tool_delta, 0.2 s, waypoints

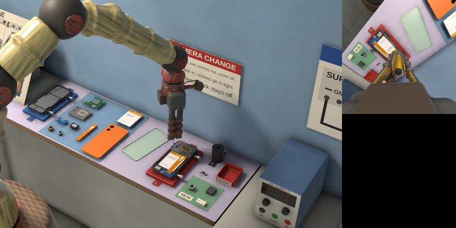R 9 1174 1384, 0 100 1, -29 -1 96, 15. Camera 1280, 0 62 78, 100 0 0

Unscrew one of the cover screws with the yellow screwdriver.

R500500498500500535485
